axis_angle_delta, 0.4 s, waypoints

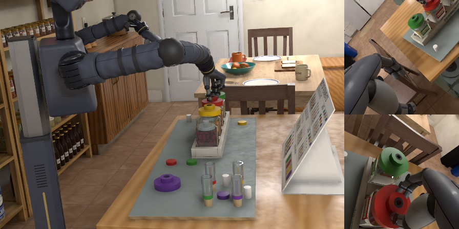R 607 -21 169, 0 1 -100, 70 71 1, 35, tips 14 21 124, 24 71 126, 6 70 125, -10 42 57, -22 41 52. L 462 411 285, 1 0 -100, -76 64 -1, 56, tips 16 -11 124, 23 -82 126, 6 -82 125, -10 -40 66, -21 -39 59. Base. Camera 29 -1897 669, 20 94 -28, 97 -23 -8

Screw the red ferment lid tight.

right position: -0.1 0.2 0.3; rotation: -0.05 -0.01 1.00 4.6; gripper: 4.2; thumb: 0.0 -0.4 0.0; index: 0.1 0.4 0.0; middle: 0.0 0.4 0.0; ring: 0.0 0.0 0.0; little: 0.0 0.0 0.0
left position: 0.0 0.1 0.0; gripper: 5.6; thumb: 0.1 0.0 0.0; index: 0.0 0.0 0.0; middle: 0.0 0.0 0.0; ring: 0.0 0.0 0.0; little: 0.0 0.0 0.0
base: 0.0 0.0 0.0
